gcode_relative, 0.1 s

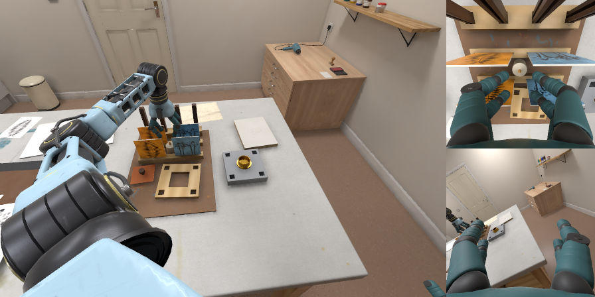R 425 -168 246, 72 68 -16, 57 -70 -43, 112, tips 19 -66 131, 19 66 131, -19 66 131, -19 -66 131. L 385 629 125, 0 0 -100, 77 -64 1, 35, tips 18 26 131, 19 -26 131, -19 -26 131, -19 26 131. Base. Head 45 45. Camera 109 59 623, 51 50 -70, 70 -71 0

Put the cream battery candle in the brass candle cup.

T1 G91 G1 X0.4 Y0.2 Z-0.1
T2 G91 G1 X0.0 Y-0.2 Z-4.7 A0.0 B0.0 C0.0 S35.2
